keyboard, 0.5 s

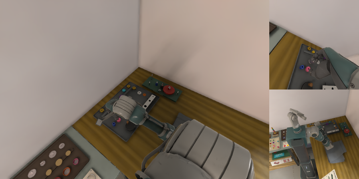R -112 580 331, 1 100 1, -61 0 80, 29, tips 15 25 125, 24 69 126, 6 69 125, -10 40 66, -21 39 60. Base. Head -46 48. Camera 683, 0 74 67, 100 0 0

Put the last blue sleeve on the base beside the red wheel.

> a8 f41 s8 q1 x1
